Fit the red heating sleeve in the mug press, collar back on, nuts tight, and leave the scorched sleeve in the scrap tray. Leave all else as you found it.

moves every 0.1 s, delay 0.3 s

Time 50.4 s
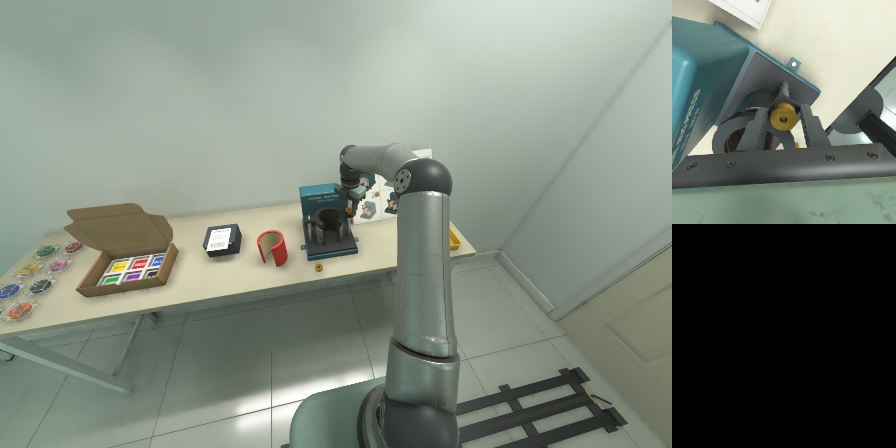C543 R513646422500600500560500420038e539559339 E489543

R500500500500558500500
R500500500500557500500
R500500500500557501500
R500500500500558501500
R500500500500558500500
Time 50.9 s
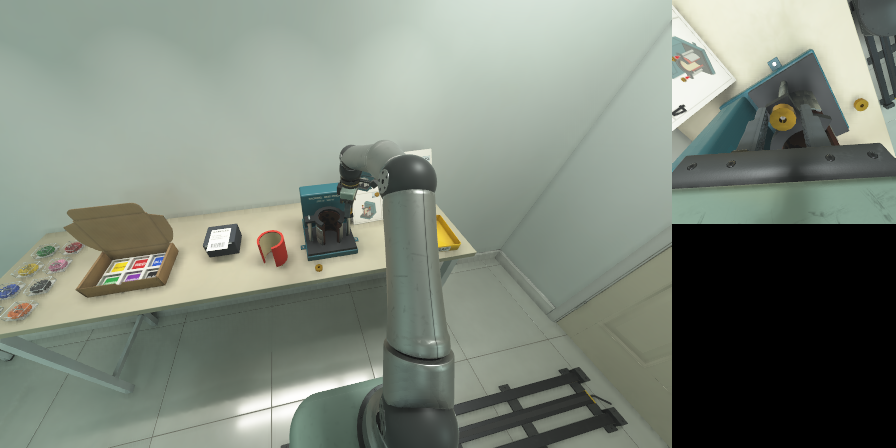C543 R513646422500600500455500411038e531557338 E489543

R500500500500557500500
R500500500500557500500
R500500500500558500500
R500500500500558501500
R500500500500557501500
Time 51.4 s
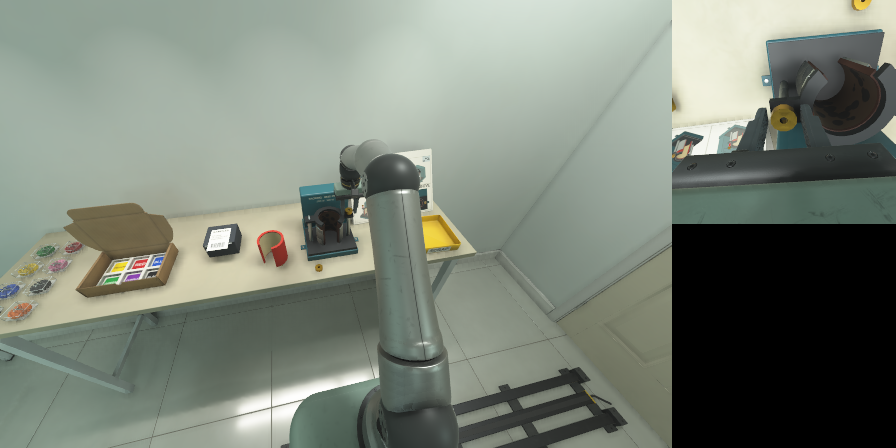C543 R513646422500600500400500501038e523556337 E489543

R501500500500558500500
R500500500500558500500
R500500500500557501500e490502500
R500500500500557501500
R500500500500558500500
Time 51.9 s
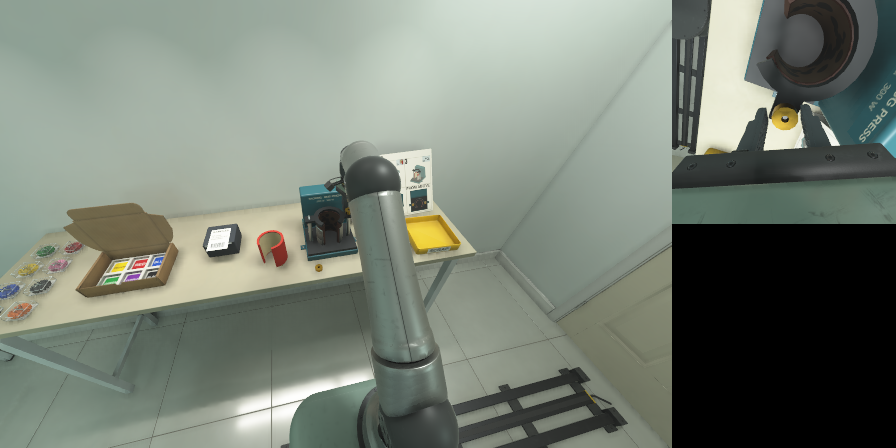C543 R513646422500600500458500591038e515557336 E489543

R499501500500558500500
R500501500500557500500
R501500500500557500500
R500500500500558500500
R500500500500554500500
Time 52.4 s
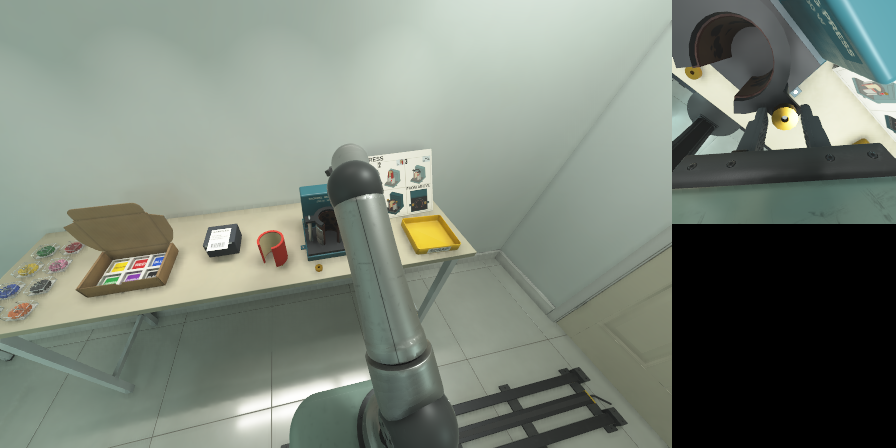C543 R513646422500600500563500578038e508559335 E489543

R500500500500534500500
R500500500500513500462
R500500500500503500500
hold
hold
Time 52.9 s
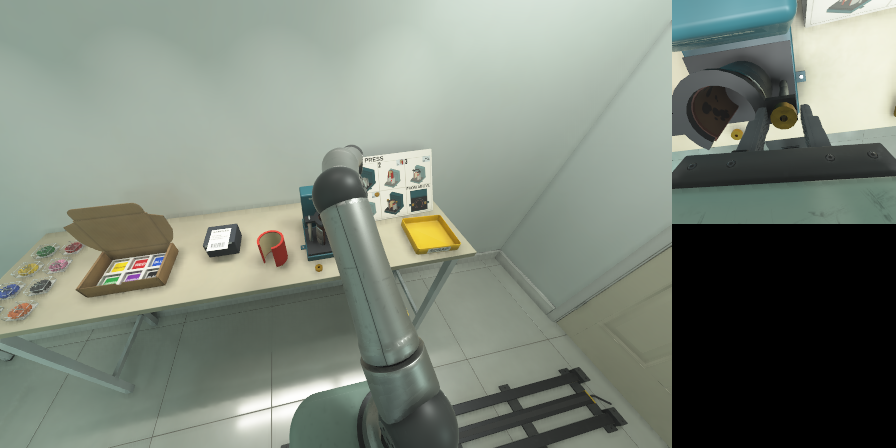C543 R513646422500600500599500513028e503562335 E489543

R500500500500496500500
R500500500500475500500
R500500500500453500500
R500500500500444500500
R500500500500443500500
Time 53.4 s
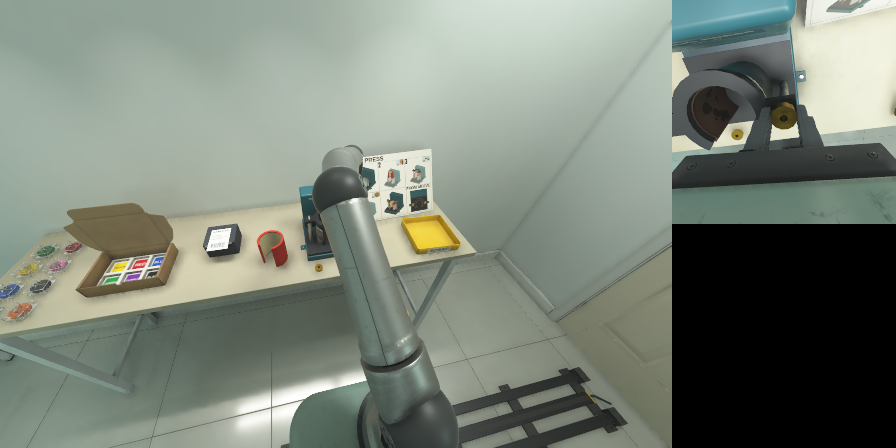C543 R513646422500600500596500529028e504561335 E489543

R500500500500443500500
R499500500500442500500
R499500499500442500500
R499500499500442500500
R499500499500442500500
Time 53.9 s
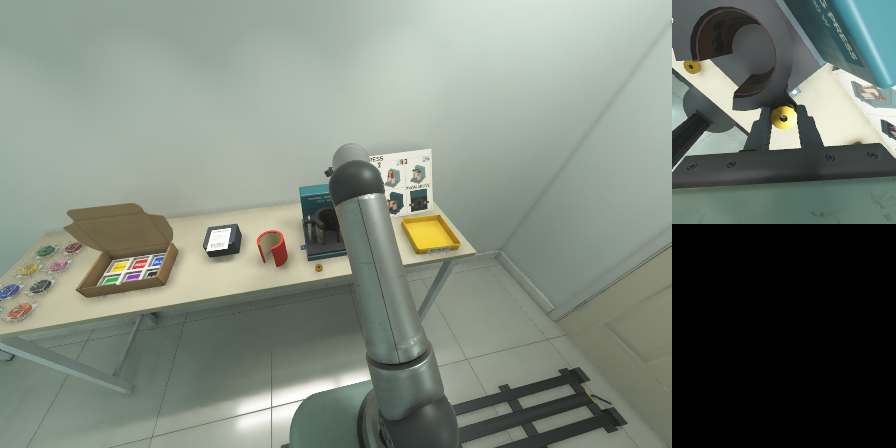C543 R513646422500600500518500598028e512558336 E489543

R499500499500443500500
R499500498500442500500
R499500498500442500500
R499500498500443500500
R500500498500443500500
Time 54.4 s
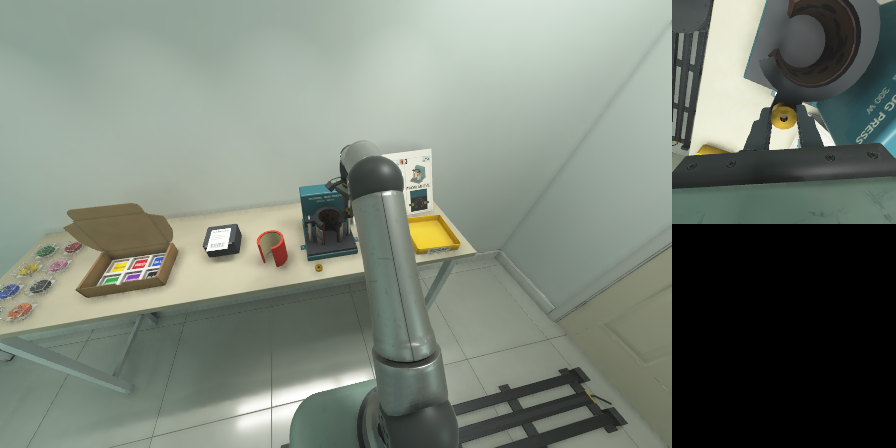C543 R513646422500600500419500559028e519557336 E489543

R500500498500442499500
R500500498500442499500
R500500498499442499500
R501500498499442499500
R501500498500443499500
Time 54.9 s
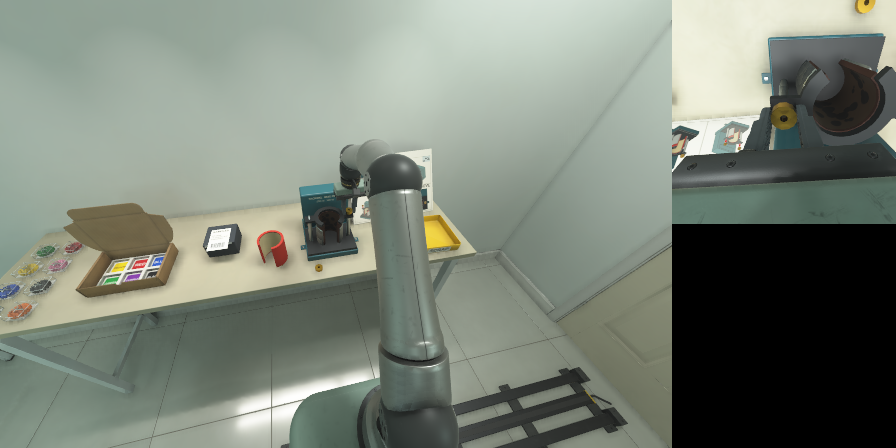C543 R513646422499600501411500454028e527557337 E489543

R501500498500443499500
R501500498500442499500
R501500499500442499500
R501500499500443499500
R501500499500443500500
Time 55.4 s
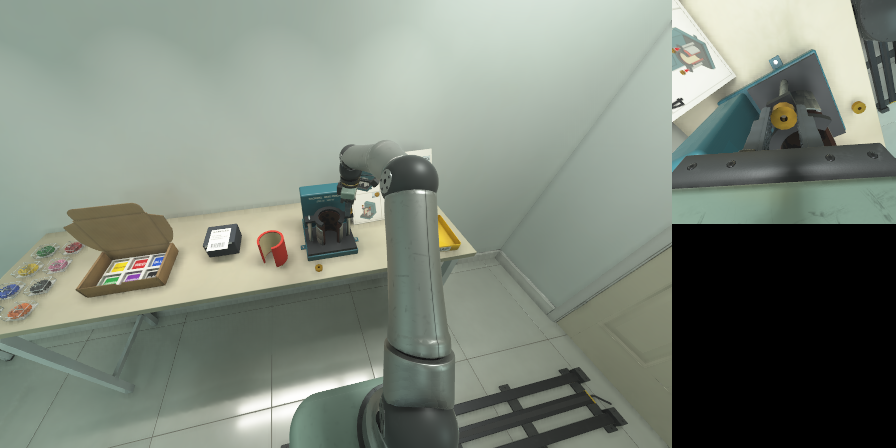C543 R513646422500600500503500400028e535558338 E489543

R501500499500442500500
R501500500500442500500
R500500500500443500500
R500500500500446500500
R500500500500465500500
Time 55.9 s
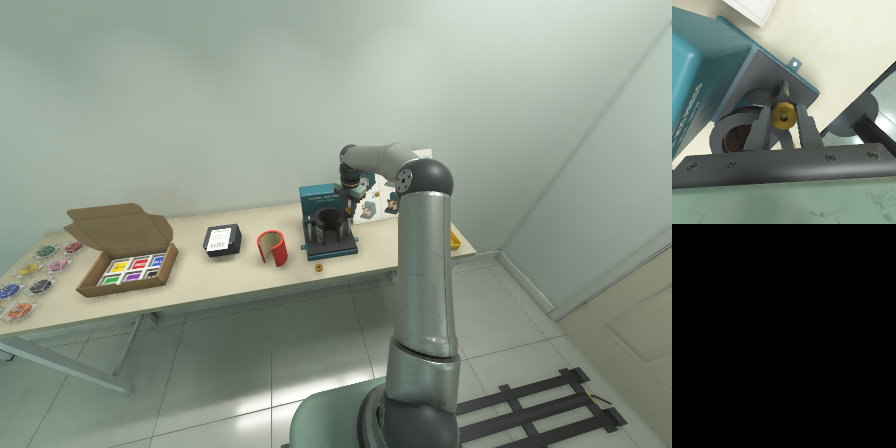C543 R513646422500600500591500459028e543561340 E489543

R500500500501487500500
R500500500500497500500
hold
hold
R500500500500500500510
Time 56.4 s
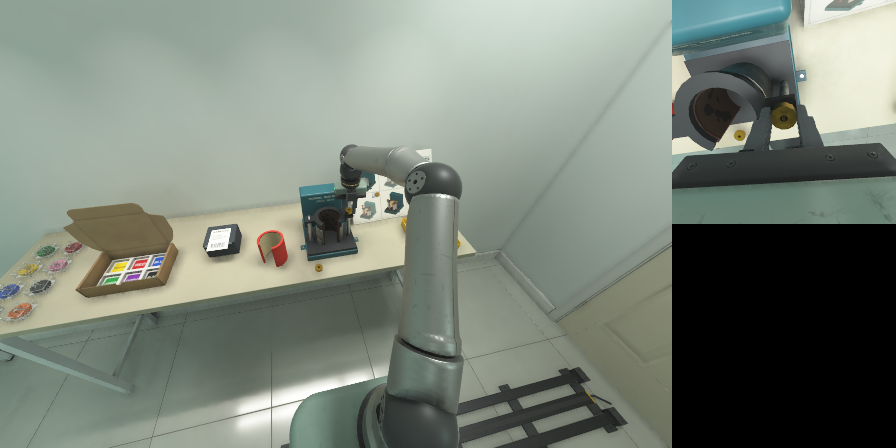C543 R513646422500600500599500512028e546563341 E489543

hold
hold
hold
R500500500500504500500
R500500500500525500500
R500500500500547500500
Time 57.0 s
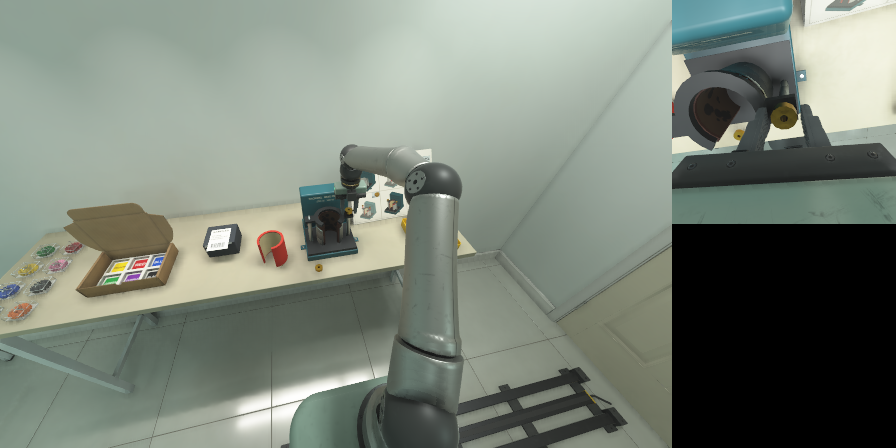C543 R513646422500600500599500512038e546563341 E489543

R499500500500556500500
R500500500500558500500
R500500500500558500500
R500500500500557500500
R500500500500557500500
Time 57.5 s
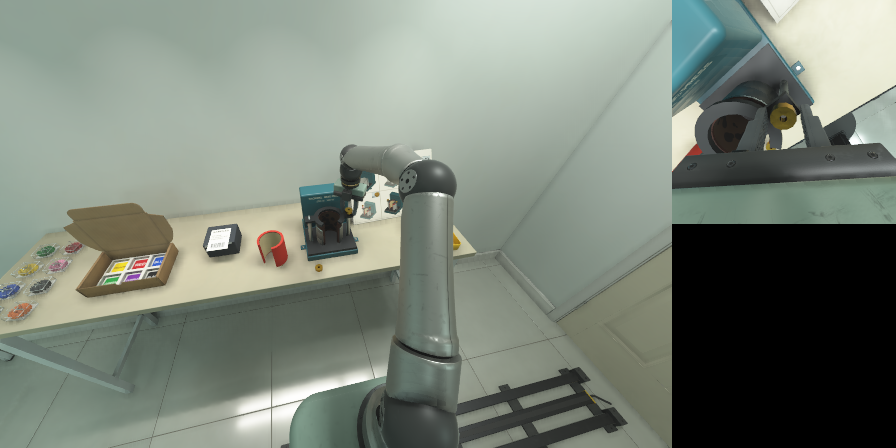C543 R513646422500600500583500444038e540560339 E489543

R500499500500558500500e490497498
R500500500500558500500
R500500500500558501500
R499500500500558501500
R500500500500557500500
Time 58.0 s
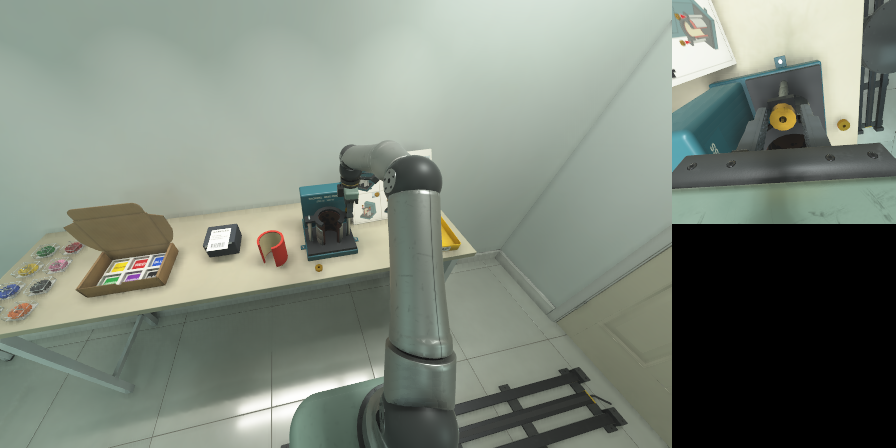C543 R513645422500600500486500401038e534558338 E489543

R500500500500557500500
R500500500500557500500
R501500500500558501500
R500500500500558501500
R500500500499557500500
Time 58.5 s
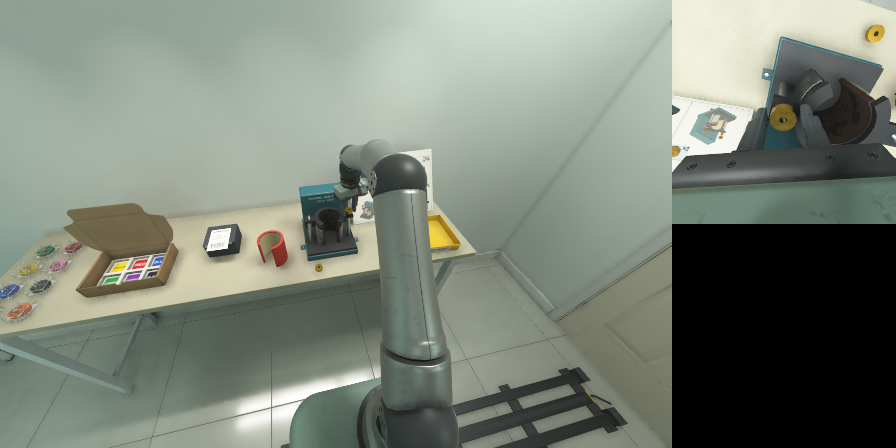C543 R513646422500600500405500469038e525556337 E489543

R500500500499557500500
R500500500500558500500
R500500499501558500500
R500501500500557500500
R500500500500557501500
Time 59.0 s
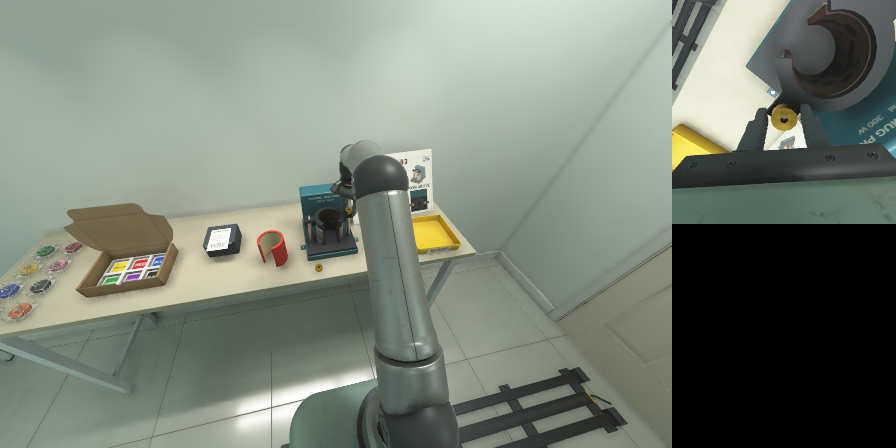C543 R513645422500600500430500572038e517557336 E489543

R500500500500558500500
R500500500500558500500
R500501501500557500500
R501500500500558500500
R500500500500558500500
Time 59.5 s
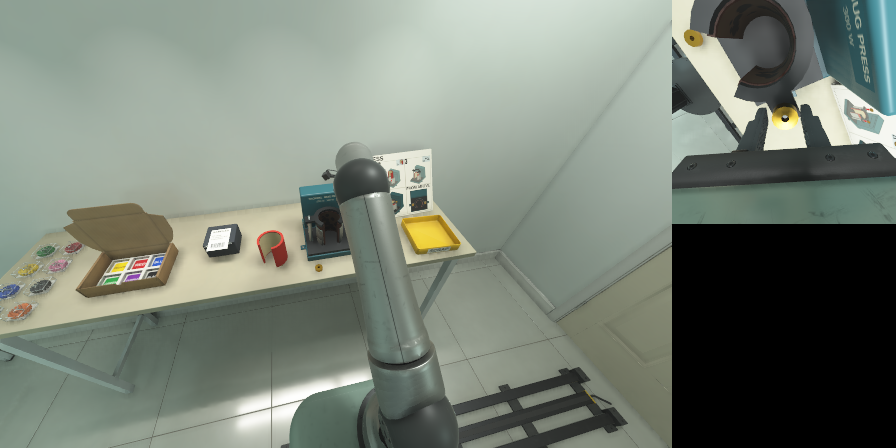C543 R513645422500600500534500594038e510559336 E489543

R500500500500554500500
R500500500500534500500
R500500499500513500462
R500500500500503500500
R500500500
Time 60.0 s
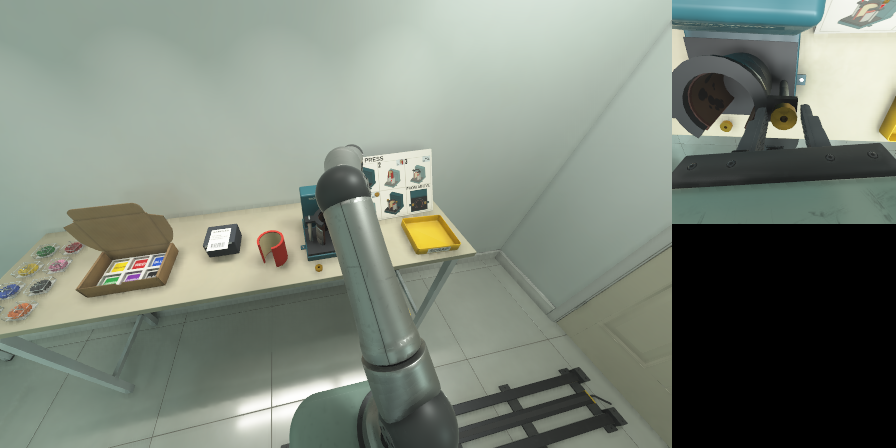C543 R513645422500600500598500518038e503562335 E489543

hold
hold
hold
R500500500500496500500
R500500500500475500500
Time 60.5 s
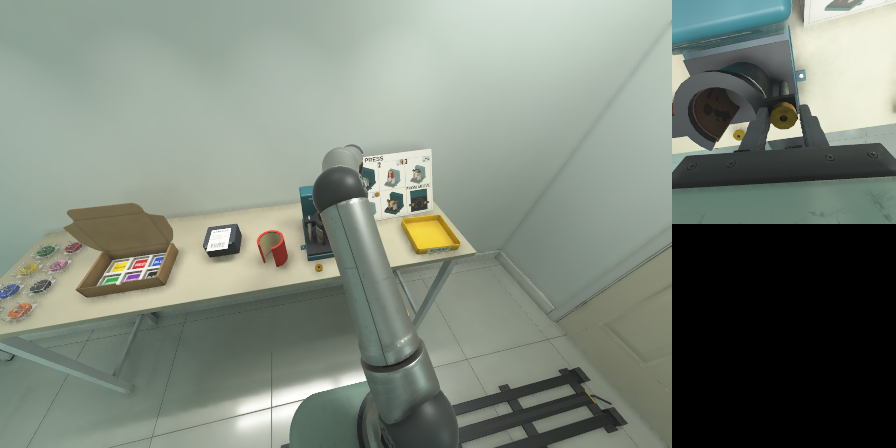C543 R513646422500600500599500512028e503562335 E489543

R500500500500453500500
R500500500500444500500
R500500500500443500500
R500500500500442500500
R499500500500442500500
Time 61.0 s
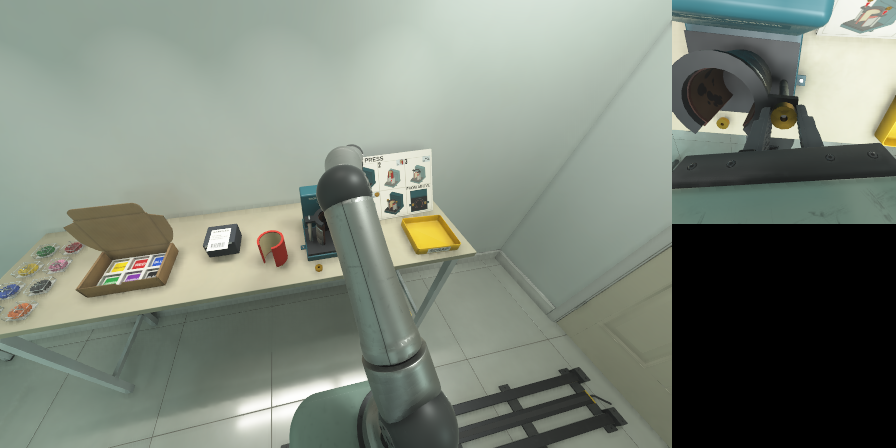C543 R513646422500600500582500557028e507560335 E489543

R499500500500442500500
R499500499500443500500
R499500499500442500500
R499500499500442500500
R499500498500443500500
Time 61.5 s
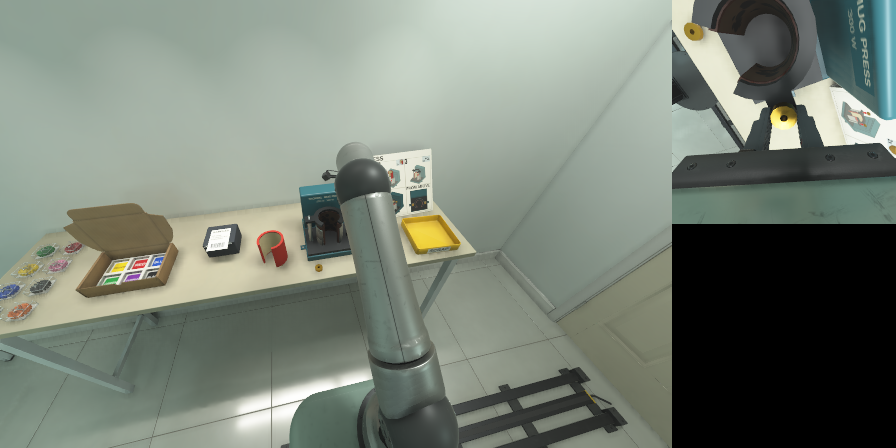C543 R513645422500600500485500599028e515558336 E489543

R499500498500442500500
R499500498500442500500
R500500498500443500500
R500500498500442500500
R500500498500442500500
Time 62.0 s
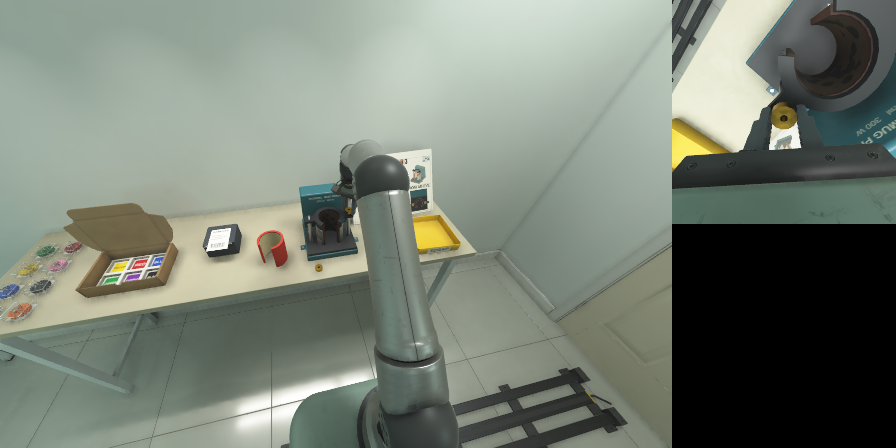C543 R513645422500600500404500529028e523557337 E489543

R500500498500442499500
R501500498500442499500
R501500498500443499500
R501500498500443499500
R501500498500442499500
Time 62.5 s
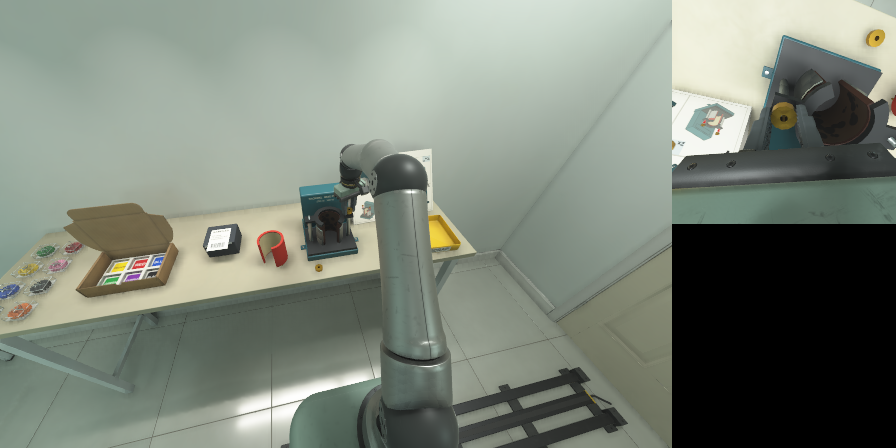C543 R513645422499600500432500427028e531557338 E489543

R501500499500442499500
R501500499500443499500
R501500499500443500500
R501500500500443500500
R501500500500442500500
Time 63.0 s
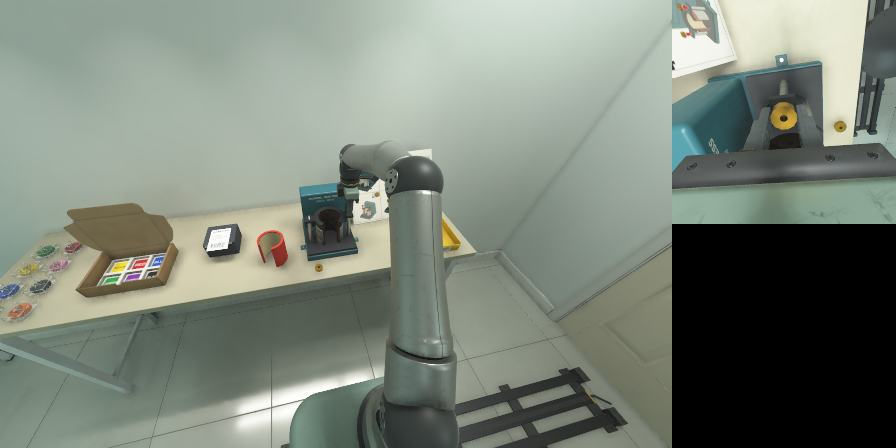C543 R513645422500600500536500407028e538559339 E489543

R501500500501442500500
R500500500501446500500
R500500500500466500500
R500500500500487500500
R500500500500496500500
